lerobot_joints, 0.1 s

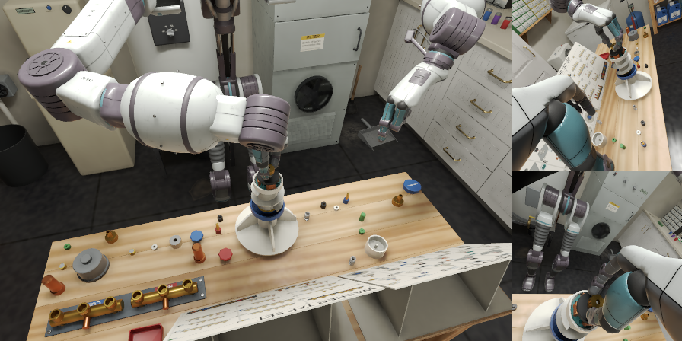R joints 83 28 -82 92 114 -90 -88, 558 6 293, 0 0 -100, -87 49 0, 21, tips 21 38 153, 34 78 155, 9 80 154. L joints 57 81 -54 116 101 -56 -31, 527 361 330, 0 0 -100, -53 85 0, 56, tips 21 -6 153, 21 -110 155, 9 -54 92. Torso joints 566. Camera 1079 -138 835, -68 15 -72, 23 97 -2
{"right_j1.pos": 83.0, "right_j2.pos": 28.3, "right_j3.pos": -81.9, "right_j4.pos": 91.6, "right_j5.pos": 114.0, "right_j6.pos": -90.1, "right_j7.pos": -87.8, "right_grip.pos": 18, "right_thumb_x.pos": 21.2, "right_thumb_y.pos": 38.0, "right_thumb_z.pos": 153.0, "right_index_x.pos": 33.6, "right_index_y.pos": 78.2, "right_index_z.pos": 154.6, "right_middle_x.pos": 8.8, "right_middle_y.pos": 80.4, "right_middle_z.pos": 154.2, "left_j1.pos": 56.6, "left_j2.pos": 81.4, "left_j3.pos": -53.8, "left_j4.pos": 116.2, "left_j5.pos": 101.3, "left_j6.pos": -55.8, "left_j7.pos": -31.0, "left_grip.pos": 47, "left_thumb_x.pos": 21.3, "left_thumb_y.pos": -5.7, "left_thumb_z.pos": 153.5, "left_index_x.pos": 21.4, "left_index_y.pos": -110.1, "left_index_z.pos": 154.7, "left_middle_x.pos": 8.9, "left_middle_y.pos": -54.1, "left_middle_z.pos": 92.4, "t1.pos": 565.6}

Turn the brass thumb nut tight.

{"right_j1.pos": 81.3, "right_j2.pos": 35.2, "right_j3.pos": -80.8, "right_j4.pos": 99.1, "right_j5.pos": 110.0, "right_j6.pos": -73.6, "right_j7.pos": -64.6, "right_grip.pos": 4, "right_thumb_x.pos": 23.1, "right_thumb_y.pos": 53.7, "right_thumb_z.pos": 149.0, "right_index_x.pos": 32.8, "right_index_y.pos": 71.1, "right_index_z.pos": 152.7, "right_middle_x.pos": 8.3, "right_middle_y.pos": 71.3, "right_middle_z.pos": 151.2, "left_j1.pos": 56.6, "left_j2.pos": 81.4, "left_j3.pos": -53.9, "left_j4.pos": 116.2, "left_j5.pos": 101.3, "left_j6.pos": -55.9, "left_j7.pos": -31.1, "left_grip.pos": 47, "left_thumb_x.pos": 21.3, "left_thumb_y.pos": -5.3, "left_thumb_z.pos": 153.4, "left_index_x.pos": 21.4, "left_index_y.pos": -110.2, "left_index_z.pos": 154.7, "left_middle_x.pos": 8.9, "left_middle_y.pos": -54.1, "left_middle_z.pos": 92.6, "t1.pos": 565.8}
